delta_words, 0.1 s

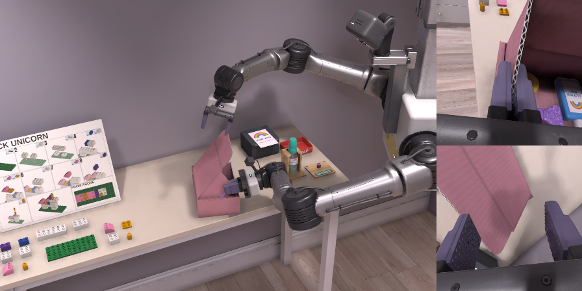R -47 992 1630, -29 95 -14, -95 -27 15, 70. L -14 1173 1527, -98 19 -12, -12 0 99, 2. Base. Camera 1281, -2 55 84, 100 4 0

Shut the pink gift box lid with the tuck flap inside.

R left 10 down 25 near 19 tipaway 8 ccw 10 tipright 4 L down 1 tipaway 0 close 1 B500500500
